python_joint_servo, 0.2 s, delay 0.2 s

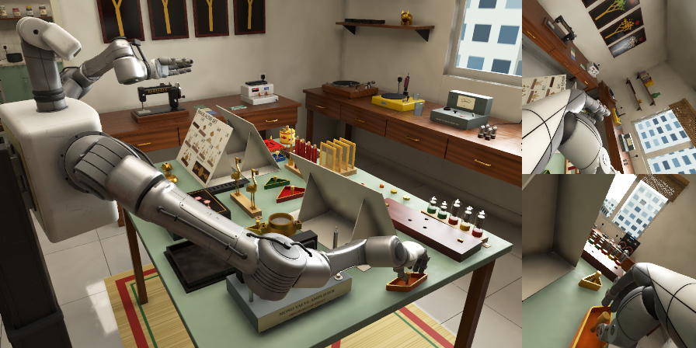R joints 33 56 -46 64 46 -16 28, 760 -553 51, 33 0 -95, 95 0 33, 27, tips 15 29 134, 24 72 135, 6 72 136, -11 73 131. L joints 55 81 -16 140 -146 90 -8, 566 282 585, 90 -42 8, -43 -88 22, 104, tips 9 10 133, 25 -112 135, 7 -113 135, -11 -113 131. Torso joints 800. Base. Camera -147 -994 784, 58 71 -41, 77 -64 -2
right.servo_j([0.582, 0.978, -0.802, 1.112, 0.800, -0.284, 0.484])
right.gripper.move(0.027)
right.move_thumb(0.015, 0.029, 0.134)
right.move_index(0.024, 0.072, 0.135)
right.move_middle(0.006, 0.072, 0.136)
right.move_ring(-0.011, 0.073, 0.131)
left.servo_j([0.953, 1.406, -0.274, 2.445, -2.548, 1.574, -0.140])
left.gripper.move(0.104)
left.move_thumb(0.009, 0.010, 0.133)
left.move_index(0.025, -0.112, 0.135)
left.move_middle(0.007, -0.113, 0.135)
left.move_ring(-0.011, -0.113, 0.131)
torso.move(0.800)
base.move(0.000, 0.000, 0.000)

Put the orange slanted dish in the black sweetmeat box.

right.servo_j([0.584, 0.965, -0.807, 1.089, 0.801, -0.270, 0.476])
right.gripper.move(0.025)
right.move_thumb(0.015, 0.030, 0.134)
right.move_index(0.024, 0.071, 0.135)
right.move_middle(0.006, 0.070, 0.136)
right.move_ring(-0.011, 0.071, 0.131)
